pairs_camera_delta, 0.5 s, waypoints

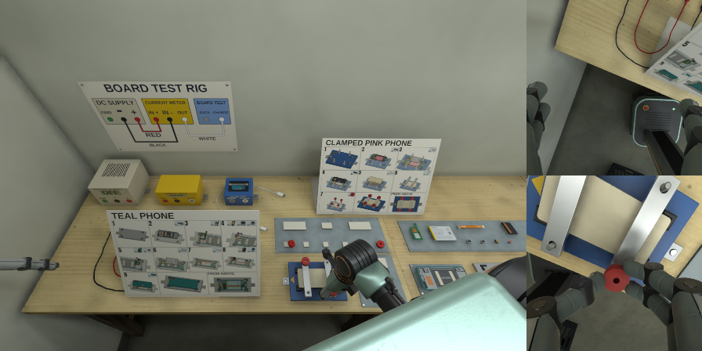R 207 341 730, 0 66 76, 87 -37 32, 18, tips 0 -17 145, 12 17 146, -12 18 146. L -524 212 509, -6 52 85, 94 -26 22, 126, tips 0 75 145, 12 -74 147, -12 -74 147. Base. Head -20 49. Camera 833, 0 -65 -76

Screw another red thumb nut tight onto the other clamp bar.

R: position x=+1 y=-2 z=+1 rotation rx=-0.2 ry=+43.2 rz=+49.8 grip=-15 thumb thumb_x=+0 thumb_y=+12 thumb_z=-5 index index_x=+0 index_y=-8 index_z=-3 middle middle_x=+0 middle_y=-7 middle_z=-2 | L: position x=+0 y=+0 z=+0 | base forward=+0 left=+0 turn_left=+0.0 | head pan=+0.1 tilt=+0.1
